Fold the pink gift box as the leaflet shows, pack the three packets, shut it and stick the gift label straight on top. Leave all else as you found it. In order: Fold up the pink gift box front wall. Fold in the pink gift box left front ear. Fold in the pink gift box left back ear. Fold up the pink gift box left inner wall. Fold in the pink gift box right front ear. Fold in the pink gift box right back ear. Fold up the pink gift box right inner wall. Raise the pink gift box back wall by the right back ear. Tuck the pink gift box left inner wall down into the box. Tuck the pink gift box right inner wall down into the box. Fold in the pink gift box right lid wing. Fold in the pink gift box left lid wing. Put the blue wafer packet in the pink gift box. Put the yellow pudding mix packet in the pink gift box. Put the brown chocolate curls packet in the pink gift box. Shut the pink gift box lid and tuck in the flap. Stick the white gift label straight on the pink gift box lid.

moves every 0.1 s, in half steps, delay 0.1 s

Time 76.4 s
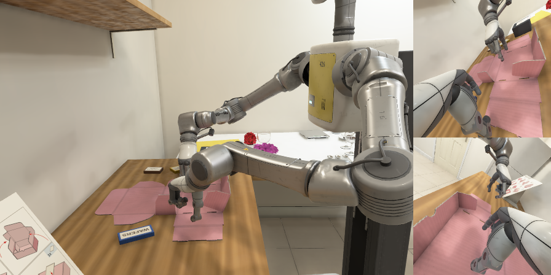C514 R482607502503600498487499401051t511505634i516598636m507547580r489544572e530558601 L480603438490599514563517424033t514484625i516418624m507453581r489457571e574553365

R497540492 L503544492t501494499i501504500
R500534498 L501556494t500497500
R502530500 L502558496t501497500
R502528502 L502552500t501498500
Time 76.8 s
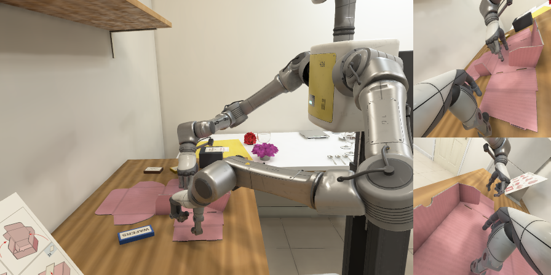C514 R481615500503600498487498401052t511504634i516598636m507547581r489544572e531562597 L481613436489598514564518425025t515479622i517423624m507453581r489457571e577557367

R502520504500498500500 L502532502
R503520506 L502514502t500500499
L500504502t500497500i500505499m500500499
Rt500502500i501500500 Lt500493499i501508497m500500496r500500497
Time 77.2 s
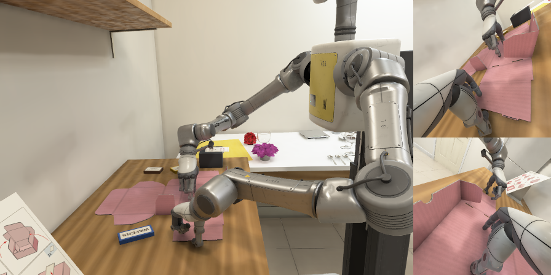C514 R481617499503600499488499401054t511503634i516598635m507547581r489544572e531563596 L481620436489598514564518425023t515477622i517423624m507453581r489457571e577560369

Lt500491499i501510497
L501502506t500500501i499496501m500500501r500500501
L501498508t499504502m500500502
Rt501503501 L501498512t499505502i499493502
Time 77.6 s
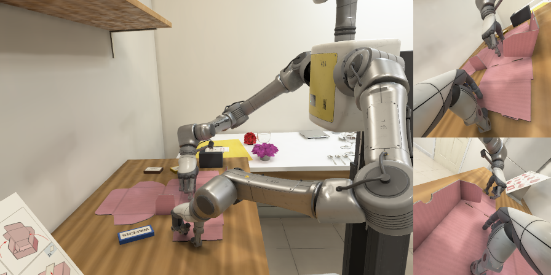C514 R481617499503600499487499401054t511503633i516598635m507547581r489544572e531563596 L481620436489598514564517425014t516472621i518431621m507453577r489457569e577560369

L503500514500498500500m500500501
L505492512
L503480510t500501501
L502482502
